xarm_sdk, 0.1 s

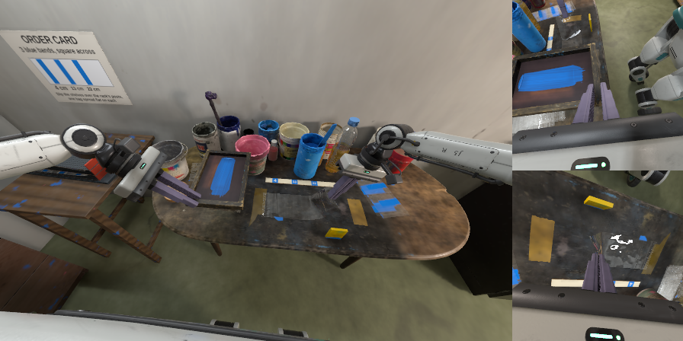R 523 -229 99, -2 27 -96, -7 96 27, 2. L 397 208 193, 1 -67 -74, -100 -2 0, 14. Base. Head 6 47. Camera 149 8 600, 68 7 -73, 10 -100 0
right.set_servo_cartesian([523.0, -228.7, 99.0, 164.4, -0.2, -175.6])
right.set_gripper_position(11)
left.set_servo_cartesian([397.4, 207.9, 192.7, 179.8, -42.4, -88.9])
left.set_gripper_position(95)
base.move(0.0, 0.0, 0.0)
head.move(5.6, 47.1)

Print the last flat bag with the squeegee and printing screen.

right.set_servo_cartesian([523.2, -261.5, 64.3, 170.9, -0.1, -175.6])
right.set_gripper_position(0)
left.set_servo_cartesian([397.6, 207.9, 192.9, 180.2, -42.5, -89.1])
left.set_gripper_position(1)
head.move(5.8, 47.0)
